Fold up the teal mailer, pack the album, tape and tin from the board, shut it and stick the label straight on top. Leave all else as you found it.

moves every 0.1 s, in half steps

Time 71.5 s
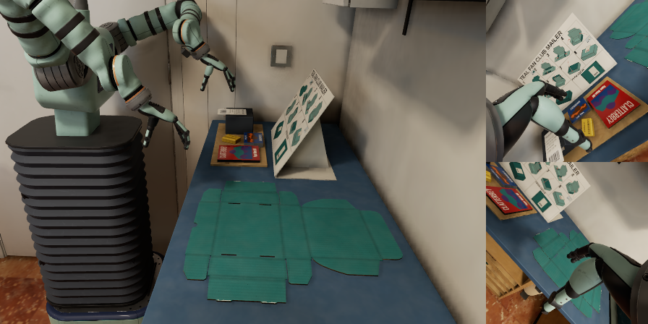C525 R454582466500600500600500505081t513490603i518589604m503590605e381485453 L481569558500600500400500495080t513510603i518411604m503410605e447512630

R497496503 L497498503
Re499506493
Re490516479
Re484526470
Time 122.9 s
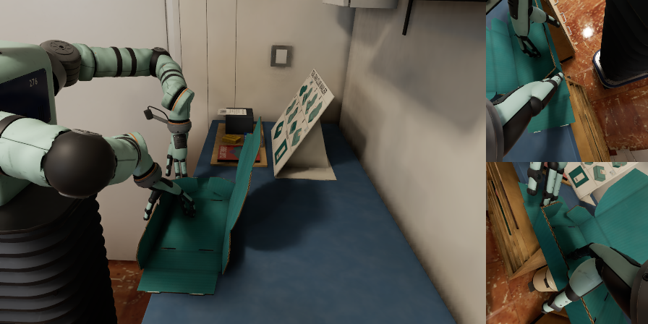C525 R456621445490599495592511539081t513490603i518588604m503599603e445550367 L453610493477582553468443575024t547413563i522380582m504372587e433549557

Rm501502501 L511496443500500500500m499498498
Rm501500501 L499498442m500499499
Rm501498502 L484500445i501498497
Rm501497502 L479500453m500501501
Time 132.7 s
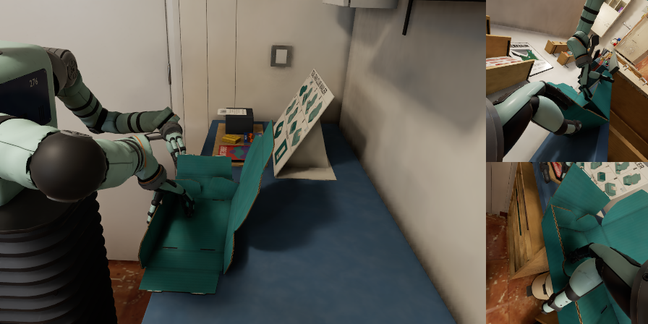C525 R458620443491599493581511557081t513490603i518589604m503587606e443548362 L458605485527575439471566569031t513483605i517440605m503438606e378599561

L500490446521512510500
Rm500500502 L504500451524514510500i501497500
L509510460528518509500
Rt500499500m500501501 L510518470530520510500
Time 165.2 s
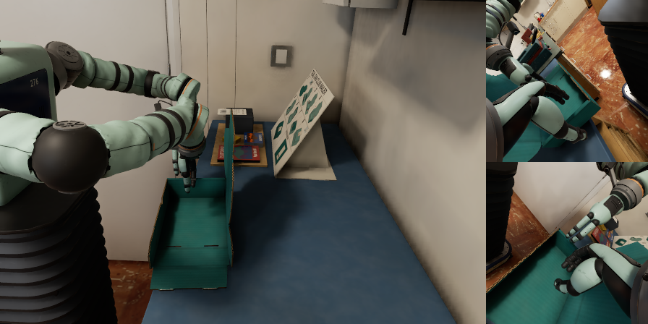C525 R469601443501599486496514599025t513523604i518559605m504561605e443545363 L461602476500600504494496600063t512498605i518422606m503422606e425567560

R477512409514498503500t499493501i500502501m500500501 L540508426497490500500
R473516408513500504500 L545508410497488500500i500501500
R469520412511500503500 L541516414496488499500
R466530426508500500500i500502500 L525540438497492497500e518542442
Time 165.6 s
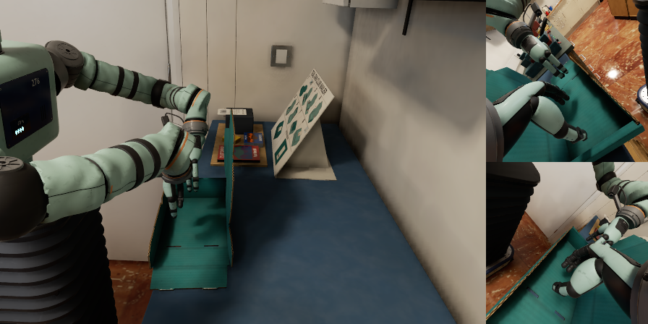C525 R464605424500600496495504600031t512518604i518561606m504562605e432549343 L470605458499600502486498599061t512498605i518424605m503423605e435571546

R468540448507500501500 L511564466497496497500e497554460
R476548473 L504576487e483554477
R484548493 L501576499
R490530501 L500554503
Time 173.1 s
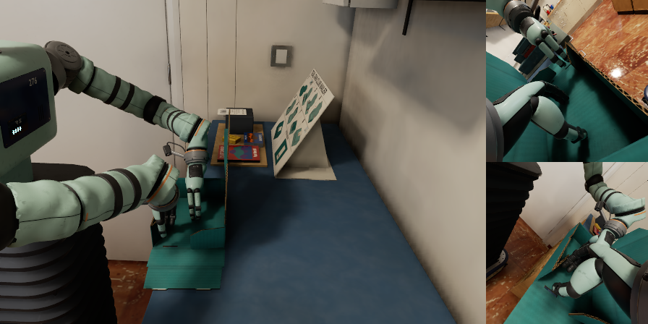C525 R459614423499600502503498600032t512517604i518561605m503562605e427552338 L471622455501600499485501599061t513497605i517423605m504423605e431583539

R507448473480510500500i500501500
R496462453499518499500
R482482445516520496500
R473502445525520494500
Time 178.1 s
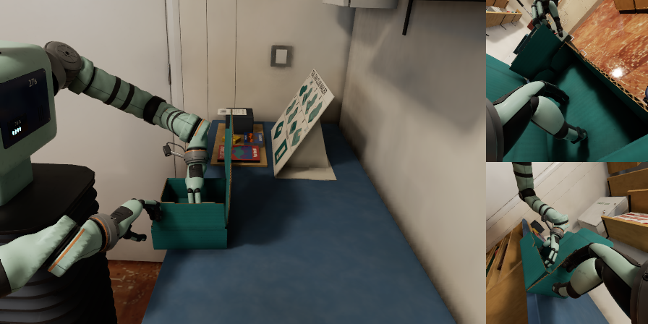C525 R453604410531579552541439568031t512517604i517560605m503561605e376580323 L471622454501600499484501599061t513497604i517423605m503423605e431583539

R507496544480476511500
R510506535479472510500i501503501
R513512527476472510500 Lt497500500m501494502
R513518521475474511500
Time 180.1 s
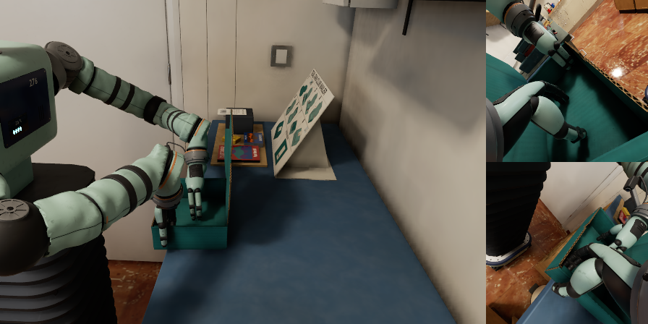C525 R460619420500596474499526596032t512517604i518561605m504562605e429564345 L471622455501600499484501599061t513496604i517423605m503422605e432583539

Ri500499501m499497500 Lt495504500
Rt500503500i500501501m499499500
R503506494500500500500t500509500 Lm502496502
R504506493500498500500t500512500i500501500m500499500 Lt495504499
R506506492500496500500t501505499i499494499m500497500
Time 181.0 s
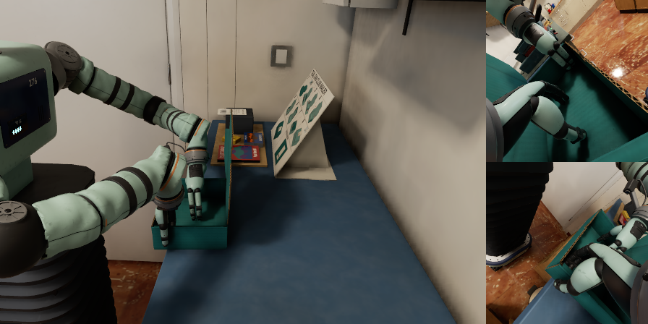C525 R460620419500597475495525597026t513523604i518562606m504563605e429565345 L471622455501600499484501599062t512497604i517423605m503423605e431584539

R507504490508500500500 Lm502497502
R506502492511500500500 Lt495504499
R506502492511502500500
hold
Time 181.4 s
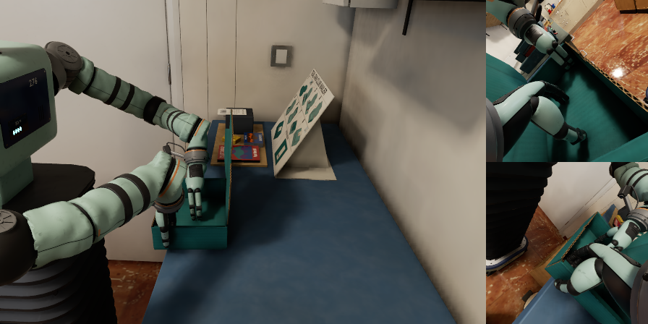C525 R460620419500599483495517598026t513524604i518562605m504563606e426567342 L471622455501600499484501599063t512499604i517423605m504423605e431584539

hold
R503500494500500500500 Lt497502500m502498502
Lt498502500
hold
Rm500497499 Lt498501500
hold
Lt499501500
hold
Lt499500500m501499502
hold
Lt499500500m501499501
hold
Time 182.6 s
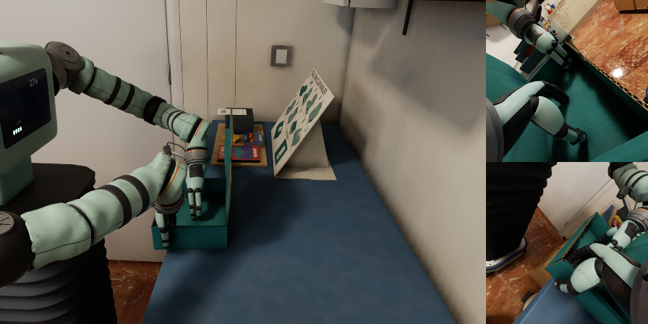C525 R460620419500599483495517598026t513524604i518563605m504563605e426567342 L471622455501600499484501599063t511499604i517423605m504423605e431584539

Lt500499500
hold
hold
Lt501498500m500500502
hold
hold
Lt501498501
Lm500500503
Lt502497501m500501503
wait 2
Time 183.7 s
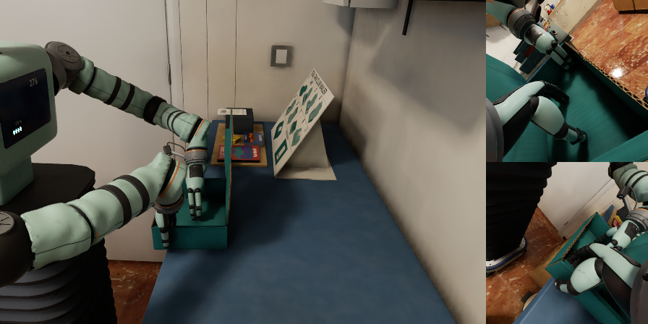C525 R460620419500599483495517598026t513524604i518563605m504563605e426567342 L471622455501600499485501599063t512499604i517423605m503423605e431583539

hold
Lt502496500
hold
Lt503496501
Lt503496501
Lm501502502
hold
Lt503495501
Lt503495500
hold
Lm500502501
hold
Lm500503502
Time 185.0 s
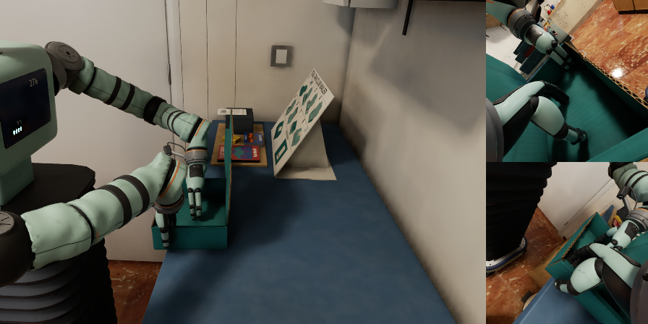C525 R460620419500599483495517598026t513524604i518563605m504563605e426567342 L472622455501600499485501599063t512499604i517423605m504422605e431583539

Lm500503502
Lt504494501
hold
Lm500504502
R503500494503500500500
R504500493511500500500 Lt504493501
R503498492518500501500
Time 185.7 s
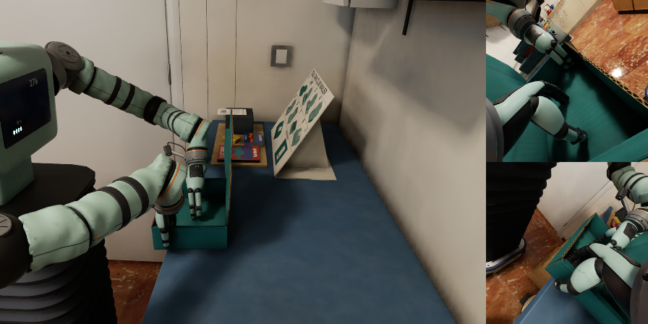C525 R461620419500599487495513599026t513524604i518563605m504563605e425567341 L472622455501600499485501599063t512499604i517423605m504423605e432583539

R503496492518502501500 Lm499504502
R503496492518502501500
R501496493520500500500 Lm499504502
R500496494517500500500
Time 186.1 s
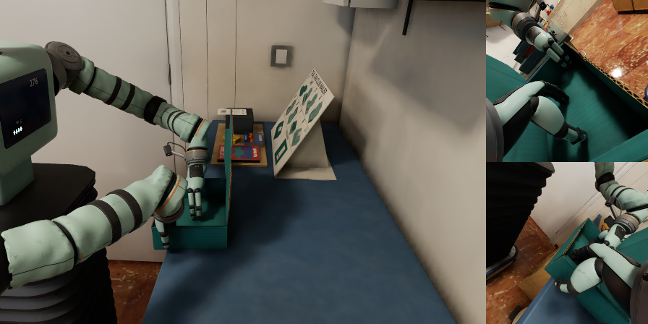C525 R461620418499600500495500600026t513524604i518562606m504563605e420570338 L471622455501600499485501599063t512499605i517423605m503423605e432583539

R501496496t500501499i499493499 Lt504492500
Rt500504499i499491499m500495499 Lm500505502
Rt501505499i500490498m500494499
Rt501505499i500490498 Lt504491501
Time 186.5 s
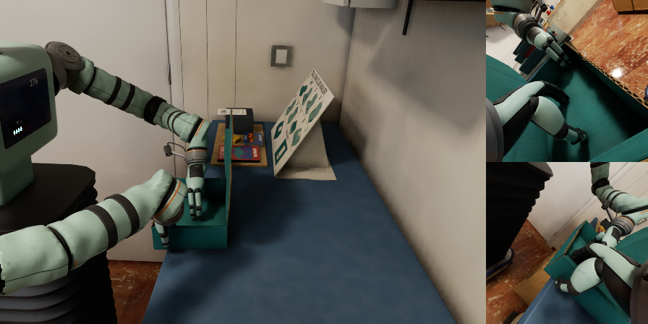C525 R461619418499600504495496600022t513527603i518561606m504561605e419571338 L471622455501600499485501599063t512499604i517423605m503423605e431583539

Rt500505499i500489498m500494499
hold
Rt500506498i499489497
Rt501507498i499488497m500494498
R503498494503500500500i499487497 Lm499506502
R501498493506500500500t501508497m500493498
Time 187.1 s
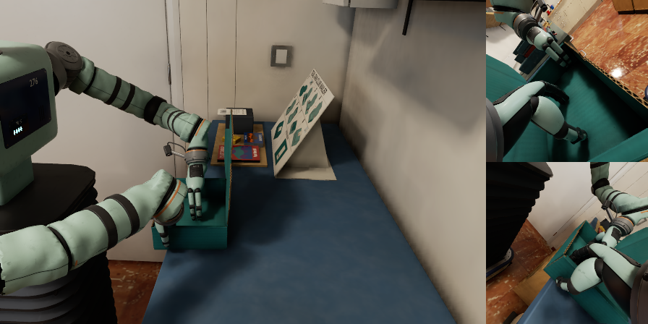C525 R461619418499600504495496600019t513528603i518560606m504561605e419571338 L471622455501600499485501599063t512498605i517423605m504423605e432583539

R503498492507500499500t501509497i500486497
R503498492508500500500t501510497i500485496 Lt505491500
R503496492t501510496m500492497
Rt501511496i499483495m500491497
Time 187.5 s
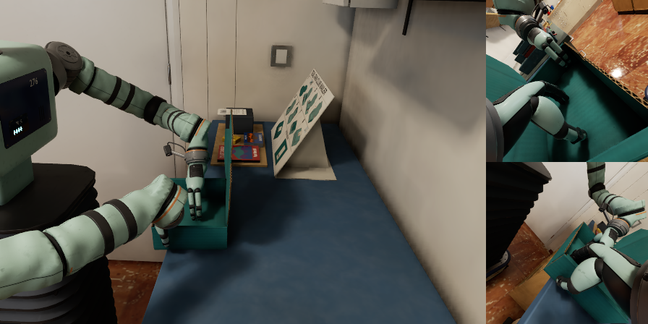C525 R461619418499600509495491599018t513530603i518560606m504561606e418572337 L471622455501600499485501599062t513497604i517423605m503422605e432583539

R501496493t501512496 Lm500507501
Rt501513495i499483495
Rt502516494i499480494m500489497 Lt502494500
Rt502516493 Lm500508501
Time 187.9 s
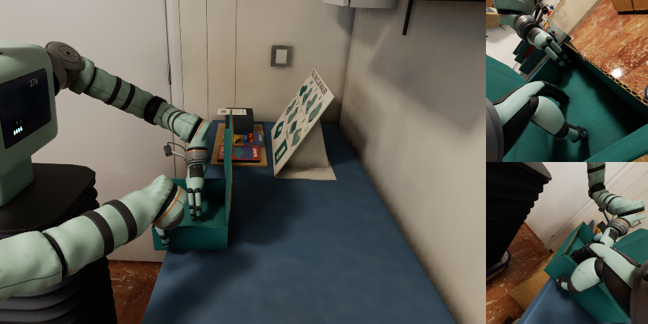C525 R461619417499600509495491599017t513530602i518559606m503560605e418572337 L471622454501600499485501599061t515496604i517423605m503422605e432583539

Rt502517493i499480494m500489497 Lt501494501
Rt502518492i499481493 Lt501494501
Rt503520491i499480492m501489496 Lt501494501
Rt503521490i499480492 Lt500495501m500508502
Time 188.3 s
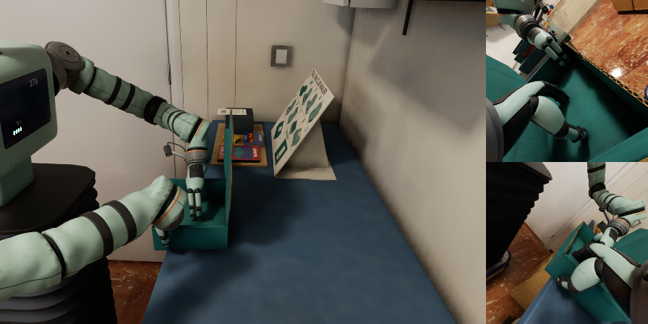C525 R461620417499600509495491599010t513532602i517554605m503555605e417572337 L471622454501600499485501599061t514497605i517423605m503423605e432583539

hold
Rt503521490i500484494m500494498
Rt503522489i500483494m500493498 Lt500494500m500507501
R500496503497500500500t503523488i500482493m500492497 Lt499494500
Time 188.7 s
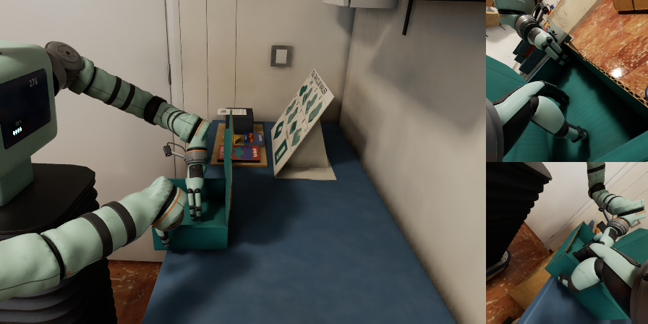C525 R461619417499600509495491599004t513534602i517550605m504551604e417572336 L471622454501600499485501599061t514497605i517423605m503424605e432583539

R500496506489500500500t504525486i499480491m500490496
R500498508482500499500t504526485i499479490
R500498508479500499500t503524488i497482492m500491497 Lt499494500
R499500507479500499500t502521490i497485494m500493498 L497508503506500503500
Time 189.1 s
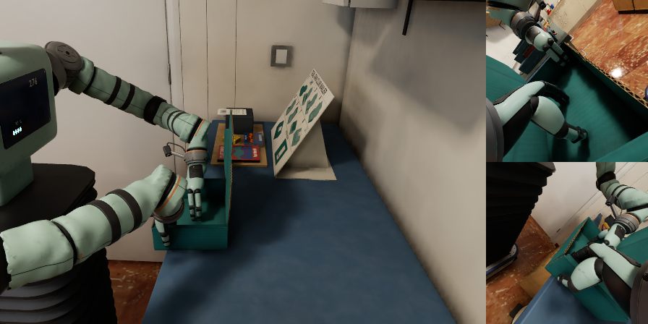C525 R461619417500600496495504600004t513533603i518549604m503549604e421569338 L471622454500600500485500599060t513497605i517423605m503424605e432583539

R500500508479500499500t502518492i499487495m500495498 L499478493508500503500t498494500
R500502506482500499500t502516494i500491497m500497499 L499444473511500503500t499500500
R499502504t501513495i500493498m500498499 L499418451517500503500t500504500m501499500
R497500500497500500500t501511496i499495499m500499500 L499416434521500504500t500505500m500494500
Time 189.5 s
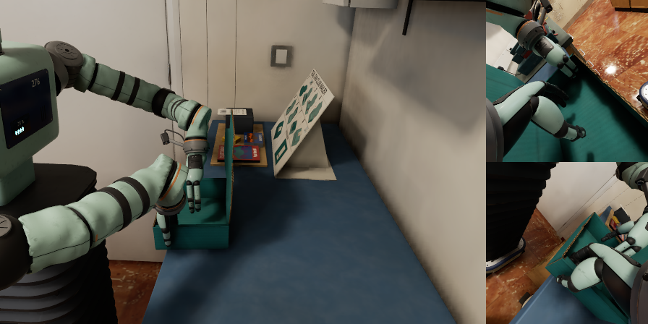C525 R461619418500599486495514599005t513531603i518548605m503549604e425567341 L472610447498599510485490598056t512495605i517423605m504429606e440575533

Rt500510497i499496499 L503424421523504503500m500494499
Rt501508497i500496499m500499500 L511448418520508503500m500496499
R497502500t501507498i500496499 L521482422516510501500
Rt501506498i500497499 L520504441511508500500
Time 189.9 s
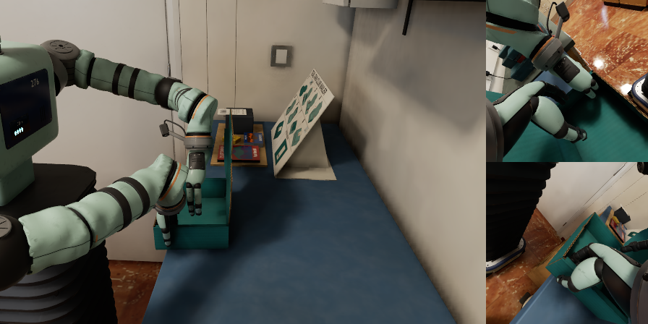C525 R461619418500599486495514599006t513531604i518549605m503550604e425566341 L475602430497597524491475597061t512497605i517423605m504424605e449562512

Rt501508498 L510504470506504500500
Rt501508497
Rt501509497i500496499 L497498503
hold
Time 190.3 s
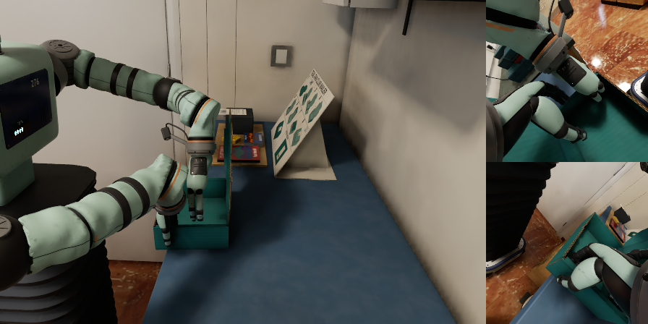C525 R461619418500599486495514599006t513531604i518550605m503550604e425566341 L476602428497597526492474596061t512497605i517423605m504424605e450561506

Rt501510496i500495498m500498499
hold
L496498504
Rt501513495i499494498m500497499
Rt502517493i499491497m501495498
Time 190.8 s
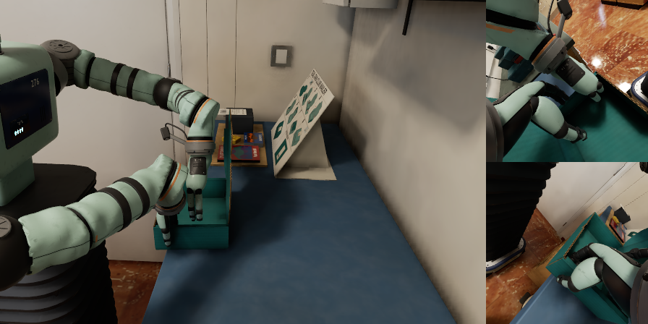C525 R461619418500599486495514599005t513532603i517549605m504550604e425566341 L475602428497597526492474596061t512497605i517423605m504424605e450561507

Rt502518492i499490497
hold
Rt502517493
Rt502514494i500491497 L500508500
Rt501513495i500492498m500496499 L503518500
Rt501512496i500493498 L501522501
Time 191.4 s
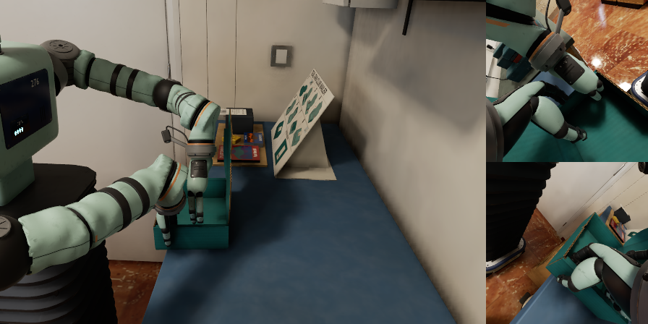C525 R461619418500599486495514599005t513532603i517549605m504550604e425566341 L476605428497597526492474596061t512497605i517423605m504424605e449562506

Rt501511496i500494498m500497499 L499520504
Rt501509497i500495498 L499526507500502500500i501499501
Rt501507498i500496499m500498499 L500534508i501498501
Rt501506498i500497499 L500534508506500500500m500498501
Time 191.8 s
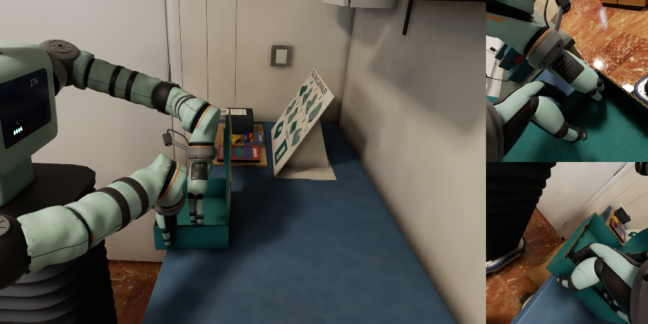C525 R461619418500599485495515599006t512532604i517550605m504550604e425567341 L476606427498598522492478597059t512497605i517426605m504426605e449564507

Li502496501m500497501
Li502495501m500496501
Rt502507498
Rt502506498i500497499 L499532510i502494501m499495500
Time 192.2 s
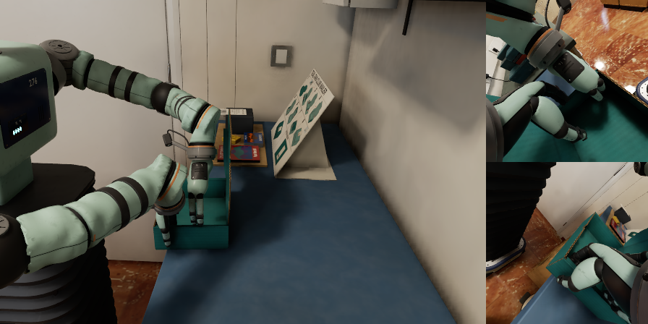C525 R461620418500599485495515599006t512532604i517550605m504550604e425567341 L476606427498598521492479598058t512497605i517427605m504426605e448565507

Rt500502499i500499500m500499500 Li502493501m499494500
Rt500499500i500501500m500501500 Li502493501
Rt500499500
Rt500499500i500502500m500502500 Li502493500m499495500
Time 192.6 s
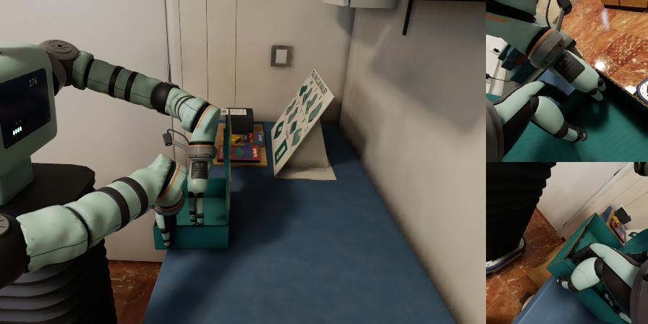C525 R461620418500599485495515599009t512530604i517551605m504551604e425567341 L476606428498598520492480598061t512497605i517425606m503423605e448565508

Rt500498500i500503500m500503500 Li502493500
Rt500494500i500506500m500506500
Rt501489501i500509500m500509501
Li502493499m500498501
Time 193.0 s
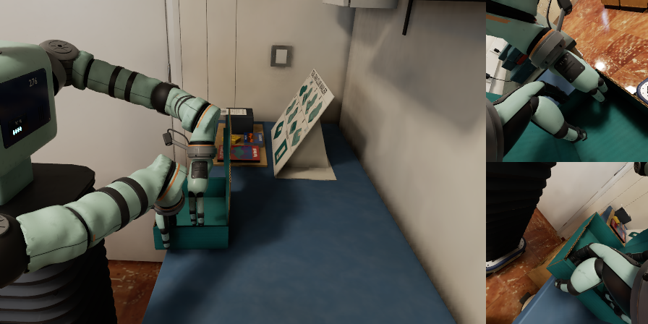C525 R461620418500599485495515599024t512522604i518558605m504559605e425567341 L476606428498598520492480598062t512497605i518424606m503421605e448565508

hold
R501498499t500497500 Lm500499501
Li502492499m500499501
Rt500499500 Lm500499501
Li502492499m500500501
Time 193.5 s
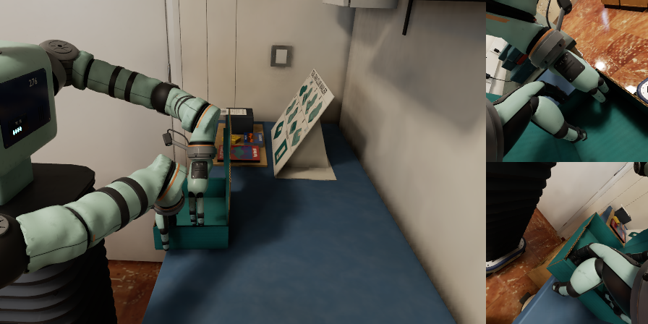C525 R461620418500599485495515599031t513518605i518561605m504561605e425567341 L476606428498598520492480598061t512498605i518425606m503422605e448565508

R501496499 Li502492498
R503474497507500501500
R503448494516500501500 Li502491499
R503436494520500500500 Lm500500502
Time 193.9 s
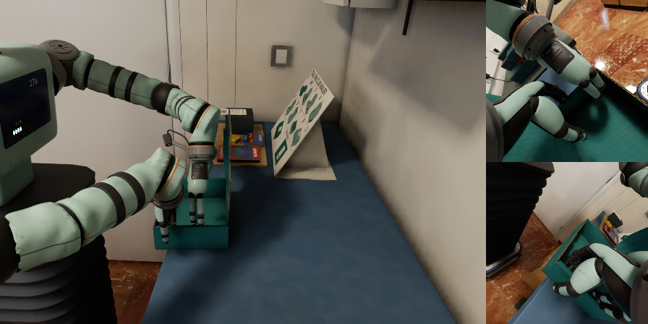C525 R461612417500600493495507600031t513517605i518561605m504561605e424565339 L476606428498598520492480598061t512498605i518425605m503423604e448565508

R503440492518500501500 Li501490500
R506466480506500503500
R507494473493500501500 Lm500500503
R507510482492500500500 Li501489499
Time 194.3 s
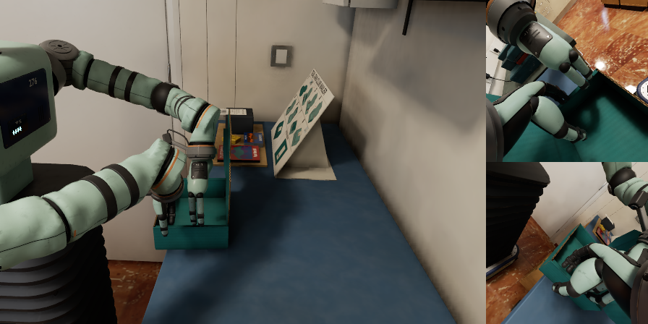C525 R462607413500600495495505600031t513517605i518561605m504561605e422561335 L476606428498598520492480598061t512498605i518425605m503423605e448565508

R503514494
R501518499
R501526499 Lm501501503
R501532499 L500536506i501489499
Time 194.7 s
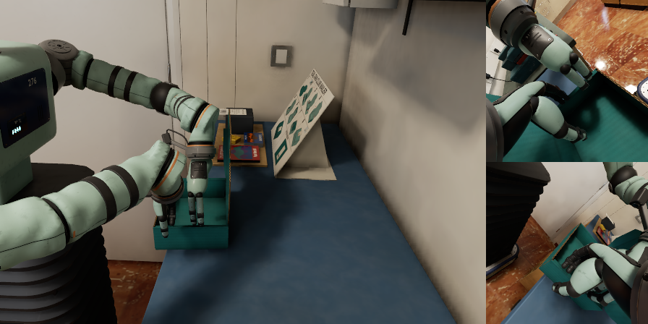C525 R462608414500600496495504600028t513517605i517559604m504558604e422561336 L476606428499598520492480598062t512498605i518424606m503422605e448565508

R501536496i501503501m499503501 L500538506
R503536494i501505502m499505502 Li502489498m501503502
Ri501507503m499507503 Li502489498
Ri501508503m500509503 Lm502504502
Ri501509504
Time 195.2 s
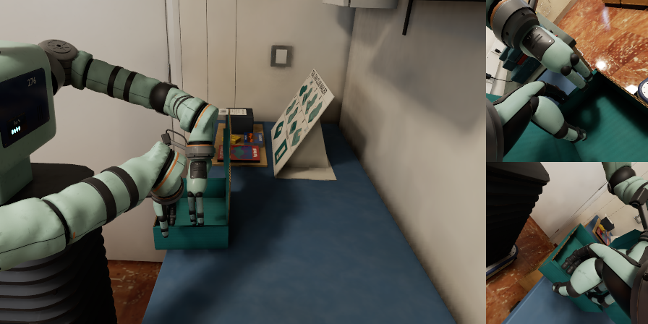C525 R462608415500600497496503600026t513517605i517557603m503557603e422562336 L476606428499598520491480598062t512498605i517424606m503422605e448565508

R503532492i501510504m500511504 L500534506m502504502
R503504492i501511504 L500502506m502505502
R503476489i501512503m500506502 L501468510
R501468476i501511502m500497499 L499458538m500501500
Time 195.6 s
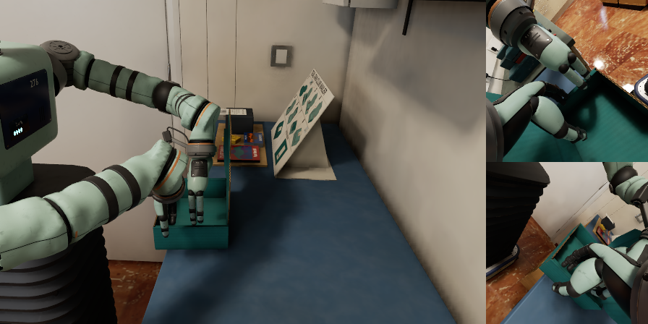C525 R463606413499600495495505600036t513517605i518566607m503567607e422560335 L477603429498597523492477597064t512498605i519415604m504426607e449563508

R499472462497500497500i500498499m500495498 L491466576504502499500i500505501m499498499e497488565
R510488484500500489500i499494499 L490486581499508490500i499509501e487512572
R530502518501500479500i499494498 L500502562493514479500i499509501m499498499
R547510533501498473500m500499500 L511512548490518473500
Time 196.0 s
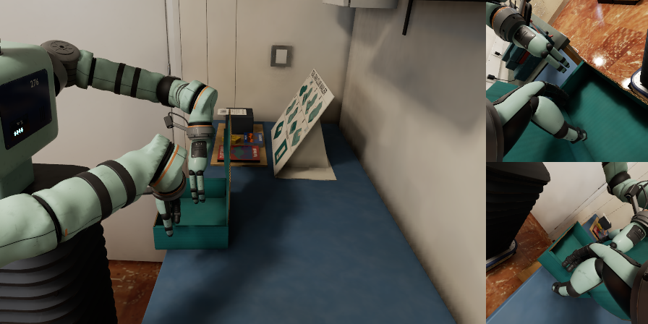C525 R466603410507600495496505600032t513517605i518563606m503562605e420559333 L476600443508597521495479598062t512498605i518422605m504424606e447564523

R551514534503498472500 L514516542490520473500
R551516534504500473500 L514516542490520473500
R548518534504500473500 L511518542489518472500
R544528527503500477500 L511534545490516473500
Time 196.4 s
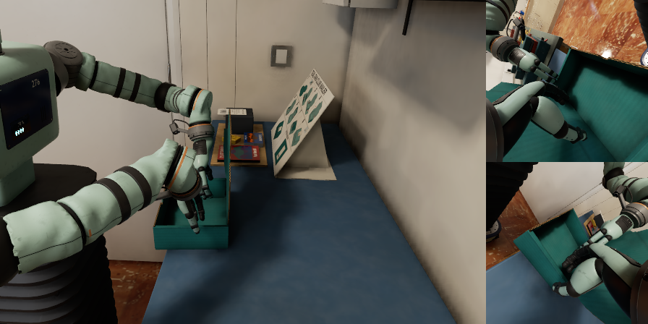C525 R479607417526596498496503600032t513517605i517562605m503562605e424565339 L481604452531595510506487599061t512498605i518423605m503423605e440572535

R538540518503500483500 L514552545492516477500
R534550511 L517568537494510486500
R531554506 L518574527
R527536501 L518548518
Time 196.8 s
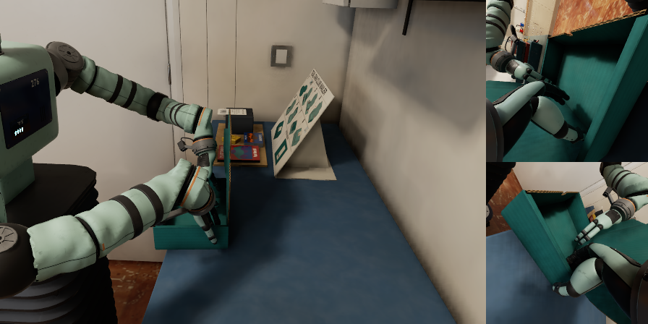C525 R487617420533594499496502600032t513517605i517562605m503562605e425573345 L485617460541591503513491599061t512498605i518423605m503423605e432582541

R520512500500502497500 L518516513
R523500497499504499500 L525500506500504500500
R527498496500506500500 L535498499500506500500
R530498496500508500500 L541498496500508500500
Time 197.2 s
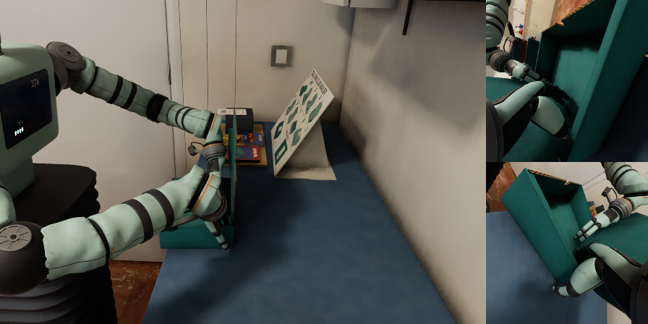C525 R493619419533594498498502600032t513517605i517562605m503562605e427573348 L492620461541591502515491598061t513498605i518423605m503423605e433581539

R533498496500508500500 L542498494500508500500
R533498496499508499500 L544496493501506499500
R530498496500508497500 L540496494501506499500
R517498497 L524496499
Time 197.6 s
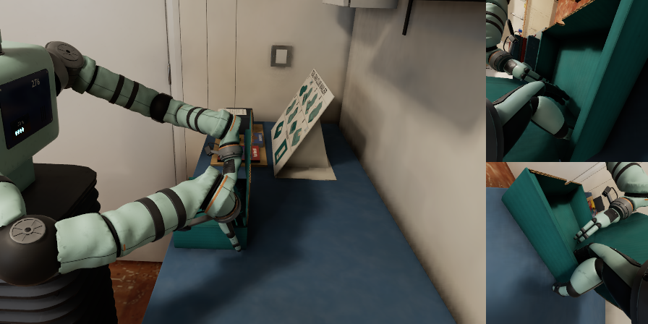C525 R500619418533594496504502600032t513517605i517562605m503562605e430573351 L501620460541591501521490597061t513498605i518423605m503423605e438579532

R504496499500502500500 L506496500499502499500
R497496500 L497498500
hold
hold
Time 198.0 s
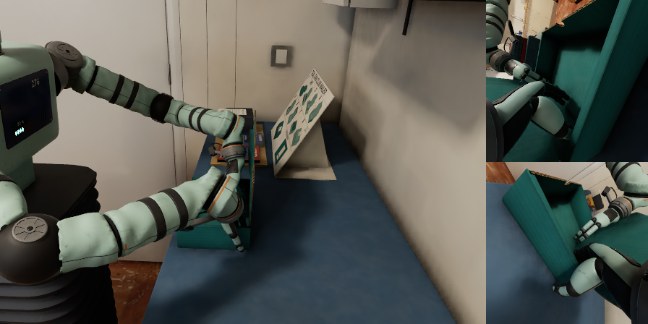C525 R501619418533594496505502600032t513517605i517562605m503562605e430573351 L502620460541591500521491597061t513498605i518423605m503423605e438579531

hold
R497498500
R493496501
hold
hold
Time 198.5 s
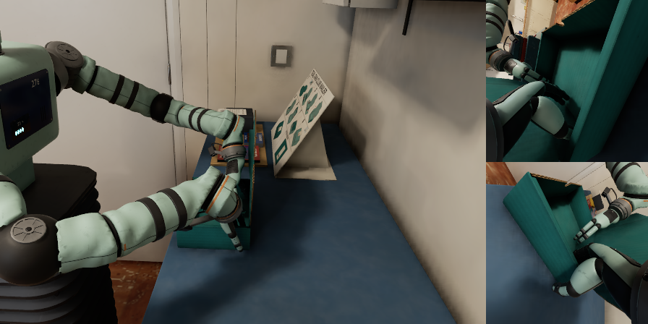C525 R500619418533594496505502600032t513517605i517562605m503562605e430573351 L502620460541591500521491597061t513498605i518423605m503423605e438579531

hold
R483476511t500496500i500503500m500503500 L483472492t500498500i500504500m500503500
R467452518i500504500m500504500 L463446483t500492500i500509500m500509500
R456432513 L449424491t500497500i500502500m500501500
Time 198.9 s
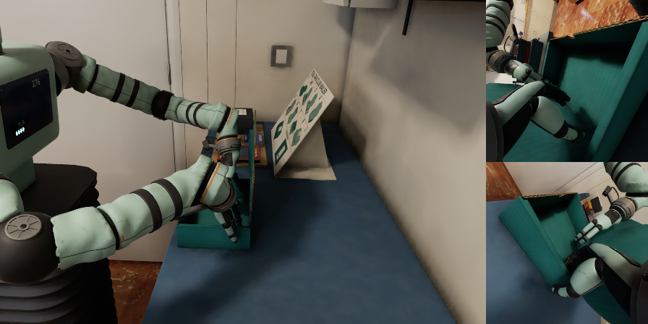C525 R496612420533594496505502600037t513514605i517565605m503564605e430571349 L498612458542591500521491597052t513494605i518429605m503428606e439577533

R449422508 L443414506500498500500t501483499i499510500m500505499
R450420516501504501500 L449418528496490504500t500498500i500504500m500504500e490470547
R458426534504510504500 L459432552492482508500t500497500i500505500
R476452561508516506500 L474458574487474510500t500499500i500502500m500501500
